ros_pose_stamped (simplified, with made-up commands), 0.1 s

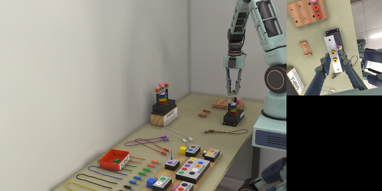R 313 -336 831, 1 0 -100, -100 1 -1, 26. Base. Camera -141 1310 1358, 49 -82 -31, -86 -50 -5
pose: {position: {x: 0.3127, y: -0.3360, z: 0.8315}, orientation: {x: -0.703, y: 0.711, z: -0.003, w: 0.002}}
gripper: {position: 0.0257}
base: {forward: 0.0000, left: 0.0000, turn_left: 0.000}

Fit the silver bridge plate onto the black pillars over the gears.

pose: {position: {x: 0.3127, y: -0.3360, z: 0.8305}, orientation: {x: -0.703, y: 0.711, z: -0.003, w: 0.002}}
gripper: {position: 0.0167}
